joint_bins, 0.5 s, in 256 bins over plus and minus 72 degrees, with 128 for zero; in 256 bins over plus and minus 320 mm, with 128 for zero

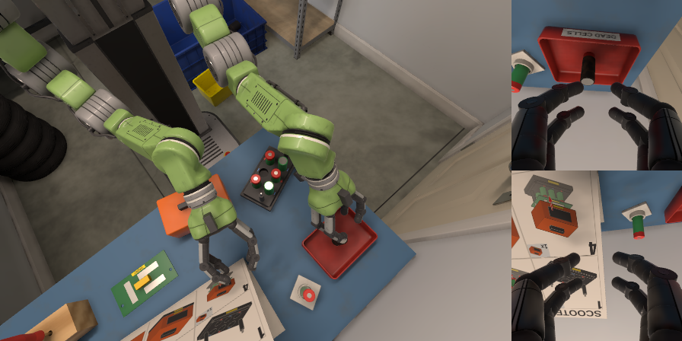R joints -19 -3 58 60 -10 -73 -38, 714 -93 156, 85 -17 -50, 20 98 0, 39, tips 18 -28 147, 18 28 147, -18 28 147, -18 -27 147. L joints -7 34 31 47 144 93 75, 782 146 120, 57 7 -82, -12 99 0, 33, tips 19 24 146, 18 -24 146, -18 -24 147, -18 24 147. Torso joints 657. Base. Camera 754 -31 675, -32 17 -93, 61 79 -7

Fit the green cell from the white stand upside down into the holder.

124 170 96 92 116 159 126 80 128 128 128 128 128 128 128 128 128 128 128 128 132 86 168 162 109 172 98 67 128 128 128 128 128 128 128 128 128 128 128 128 128 128 128 128
